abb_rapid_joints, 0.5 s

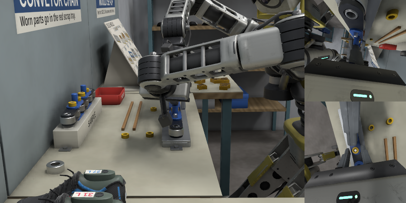R joints 121 -7 -109 87 -53 52 -10, 351 177 66, -1 35 -94, 100 3 0, 32. L joints -45 109 35 106 -17 70 -97, 352 210 89, -20 -85 -49, 97 -23 2, 0. Torso joints 292. Base. Camera 343 1154 326, 7 -97 -25, -100 -6 -3
T_ROB_R: MoveAbsJ [120.5,-6.9,-108.7,87.1,-53.1,52.1,-9.9], vmax, fine, tool0;
T_ROB_R: g_MoveTo 31.7;
T_ROB_L: MoveAbsJ [-45.5,108.9,35.5,106.5,-16.6,70.5,-97.1], vmax, fine, tool0;
T_ROB_L: g_MoveTo 0.0;
Set_torso [291.8];
Set_base [0.0,0.0,0.0];

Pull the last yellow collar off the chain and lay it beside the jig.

T_ROB_R: MoveAbsJ [120.9,-6.8,-108.1,86.5,-52.7,53.1,-10.3], vmax, fine, tool0;
T_ROB_R: g_MoveTo 0.0;
T_ROB_L: MoveAbsJ [-46.2,109.4,34.6,106.8,-18.3,69.4,-97.1], vmax, fine, tool0;
Set_torso [290.1];
